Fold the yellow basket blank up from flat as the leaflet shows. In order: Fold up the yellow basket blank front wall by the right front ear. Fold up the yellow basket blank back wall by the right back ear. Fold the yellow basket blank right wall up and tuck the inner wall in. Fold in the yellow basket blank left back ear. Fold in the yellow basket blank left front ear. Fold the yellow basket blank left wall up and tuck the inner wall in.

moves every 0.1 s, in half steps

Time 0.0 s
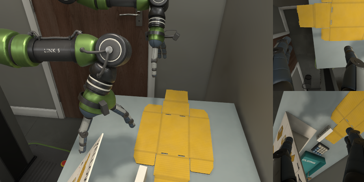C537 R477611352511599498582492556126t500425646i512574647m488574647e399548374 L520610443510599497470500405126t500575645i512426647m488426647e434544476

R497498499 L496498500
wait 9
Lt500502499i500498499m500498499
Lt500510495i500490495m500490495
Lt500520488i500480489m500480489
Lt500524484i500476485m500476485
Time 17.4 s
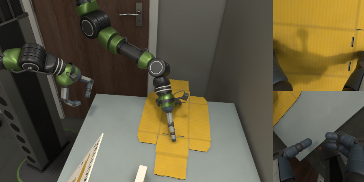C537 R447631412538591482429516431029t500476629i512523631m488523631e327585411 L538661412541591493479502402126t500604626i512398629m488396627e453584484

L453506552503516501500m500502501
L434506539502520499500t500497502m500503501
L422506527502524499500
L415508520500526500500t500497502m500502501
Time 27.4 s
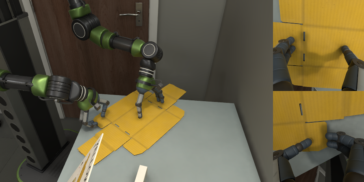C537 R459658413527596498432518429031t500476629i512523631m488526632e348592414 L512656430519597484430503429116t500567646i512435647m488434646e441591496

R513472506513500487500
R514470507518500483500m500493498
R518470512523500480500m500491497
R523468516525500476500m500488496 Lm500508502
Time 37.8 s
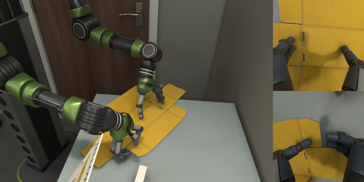C537 R492658376526596498431517429030t500476630i512523630m488523631e389592401 L513656429521597485432503427115t500566645i512435647m488434647e441591496

hold
hold
Lm500516503
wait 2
R501502502
R499500503 Lm500516503
hold
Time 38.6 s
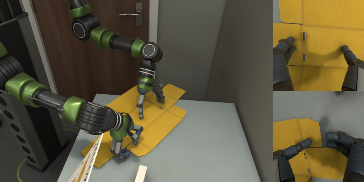C537 R492658376526596497431517429030t500476630i512523630m488523631e389593402 L513656429521597484432503427115t500567646i512435647m488435647e441591496

hold
Lt500488502
hold
hold
R503502501
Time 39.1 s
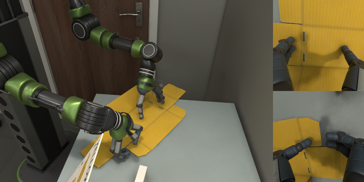C537 R492658376526596497431517429030t500476630i512523630m488523631e389593402 L513656429521597485432503427115t500567645i512435647m488434647e441591496

R504504499
R508506497
R509506496 Lm500517503
R511508495 Lt500488503
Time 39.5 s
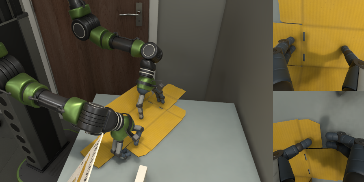C537 R493659376526596497431517429030t500476630i512523630m488523631e390592401 L513656429521597485432503427115t500567645i512435647m488434647e441591496

R511508495
R511508495
R511506495
R509508496
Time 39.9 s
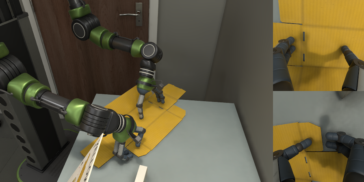C537 R495659375526596497431517429029t500476630i512523630m488523630e392592400 L513656429521597485432503427115t500567645i512435647m488434646e441591496

R509508496
R501502502m500500501 Lt500488504
Rm500501501
hold
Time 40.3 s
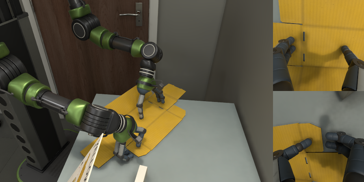C537 R495659375526596497431517429029t500476630i512523630m488522630e392592400 L513656429521597484432503427115t500567646i512435647m488434647e441591496

Rm500501501 Lm500517503
R500502500
Rm500502501 Lt500487503
Rm500502502 Lm500517503
R502504503
R506504506
R508504509
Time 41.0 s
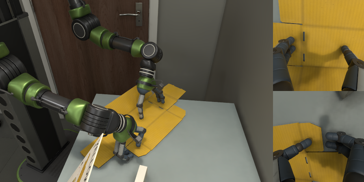C537 R495659375526596497431517429030t500476630i512523630m488523630e392592400 L513656429521597484432503427115t500567646i512435647m488434646e441591496

R509506511
R510506512
R503502501
hold
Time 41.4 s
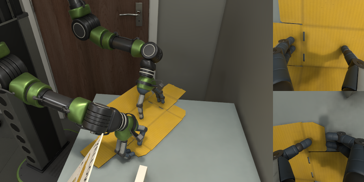C537 R496659377526597497431516429030t500476630i512523630m488523631e393592400 L513656429521597484432503427115t500567646i512435647m488434646e441591496

R497504495
hold
Lm500518504
Rm500503501
Lt500487502
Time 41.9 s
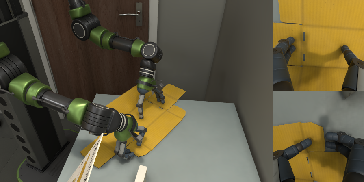C537 R496659376526596497431517429029t500476630i512523630m488522631e392592400 L513656429521597484432503427115t500567646i512435647m488434646e441591496

R503500501502496499500m500504501 Lm500518503
R503492505501492497500m500504502
R507484507504492495500
R508476509506494494500m500502501 Lm500519503
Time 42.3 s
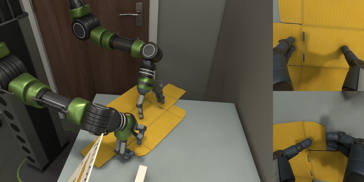C537 R496658377528596500434519427031t500476630i512523630m488525632e392592400 L513656429521597485432503427115t500567645i512435647m488434646e441591496

R508472509511496491500m500499499
R508470509516498485500m500498499 Lt500487504
R510470512521498481500m500498499 Lm500519504
R514468514526500478500
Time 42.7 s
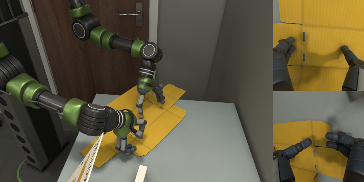C537 R498652379536593509437531429030t500476630i512523630m488524631e391592400 L513656429521597484432503427115t500567645i512435647m488434646e441591496

R518470517528500477500
R522472522528500477500
R526480528519500482500
R534488537
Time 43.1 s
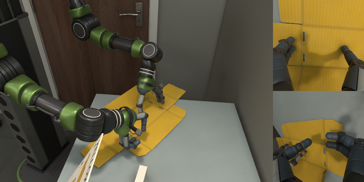C537 R501648383547585522442548434030t500476630i512523630m488523631e391592399 L513656429521597484432503427115t500567645i512435647m488434646e441591496

R539502544498500501500
R542516549486500512500
R540528546479500519500
R535536539474500522500 Lm500520504
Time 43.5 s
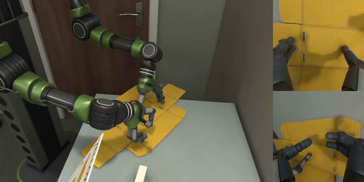C537 R508650391541590515439540431030t500476630i512523630m488523631e395591400 L513656429521597484432503427115t500567645i512435647m488434646e441591496

R530538531475500521500
R523536523479500519500
R514522510484500515500 Lt500486504
R504500492486500512500
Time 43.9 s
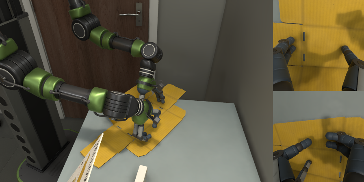C537 R511656394532595505436525427030t500476630i512523630m488523631e401589402 L513656429521597485432503427115t500567645i512435647m488435647e441591496

R494484473486500512500
R487478458484500513500
R481488450486500514500
R479504447486500514500
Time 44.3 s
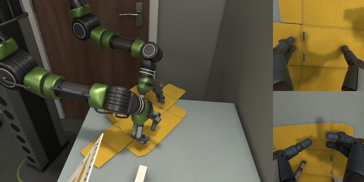C537 R509653388525597497435515426030t500476630i512523630m488523631e402589401 L513656429521597484432503427115t500567646i512435647m488434647e441591496

R480518451488500510500 Lt500486503
R481524460491500508500
R486522471494500506500
hold
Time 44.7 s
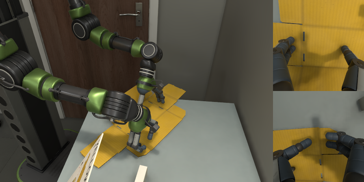C537 R506656380520598491434507425030t500476630i512523630m488523631e403588399 L513656429521597484432503427115t500567646i512435647m488434647e441591496

Lt500486503m500520503
hold
hold
R501484502
R499470498
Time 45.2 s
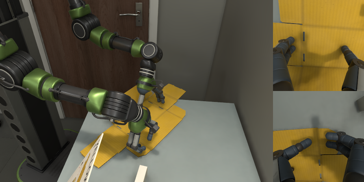C537 R505655380519598490434506425030t500476630i512523630m488523631e403588399 L513656429521597484432503427115t500567646i512435647m488434647e441591496

R489464495502502496500
R477470487506502494500
R462482479511502491500
R452496471512500490500
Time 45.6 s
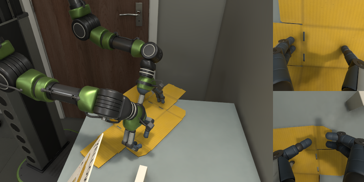C537 R502651378522597493434510426030t500476630i512523630m488523631e398590400 L513656429521597484432503427115t500567646i512435647m488434647e441591496

R457514475511500491500
R469530482508500494500
R485540491505500497500
R495540496
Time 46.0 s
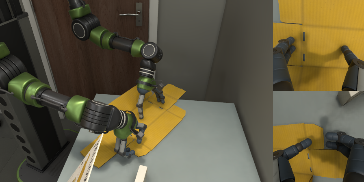C537 R496655374527596499435517426030t500476630i512523630m488523631e393591400 L513656429521597484432503427115t500567646i512435647m488434646e441591496

R499528498
R502514499
hold
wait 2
R501504502 Lt500485503
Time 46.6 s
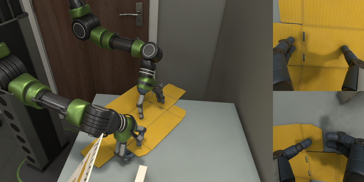C537 R496658374527596499435517426030t500476630i512523630m488523631e393591399 L513656429521597484432503427115t500567646i512435647m488434646e441591496

R501506502 Lm500521504
R501510502
R503512501
R502512499
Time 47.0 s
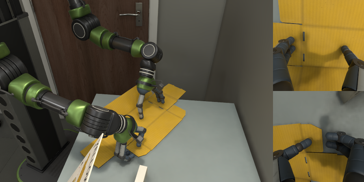C537 R496659374527596499434517426030t500476630i512523630m488523631e393591399 L513656429521597484432503427115t500566645i512435647m488434646e441591496

R502512499
R500512500 Lt500486503
R503500501
Lm500522503
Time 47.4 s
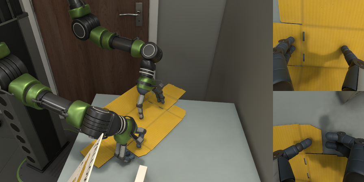C537 R495660374527596498434517426029t500476630i512523630m488522629e394591399 L513656429521597484432503427115t500566645i512435647m488434646e441591496

hold
Rm500501501
Rm500501501
R500502500
R501502502
R503502505
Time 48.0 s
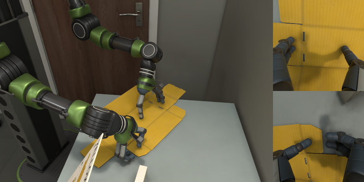C537 R496659374527596499435517426030t500476630i512523630m488523631e394591399 L513656429521597485432503427115t500567645i512435647m488434646e441591496

R506502508m500501501 Lt500485504
R509502511 Lm500522504
R511504509
R511504509
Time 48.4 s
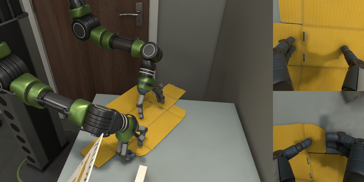C537 R497659376527596498435517426030t500476630i512523630m488523631e394591399 L513656429521597484432503427115t500567645i512435647m488434646e441591496

R511504509
R509504511
R502502499500500500500
R499504498m500497500
